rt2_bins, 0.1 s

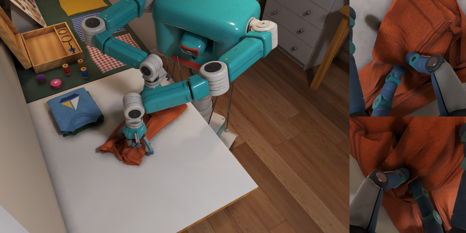R 385 -35 41, 1 -1 -100, 87 49 0, 2, tips 0 -7 123, 75 0 122, 0 9 124, -75 0 122. L 584 18 36, 3 -6 -100, 100 2 3, 3, tips 0 6 124, 75 0 122, 0 -11 124, -76 0 122. Base. Camera 1077 497 982, -55 -34 -76, -53 85 0

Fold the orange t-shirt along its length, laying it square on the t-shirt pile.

0 128 128 128 128 128 128 255 128 128 128 128 128 128 128 128 128 128 128 128 128 136 127 128 128 128 255 128 128 128 128 128 128 128 128 128 128 128 128 128 128 128
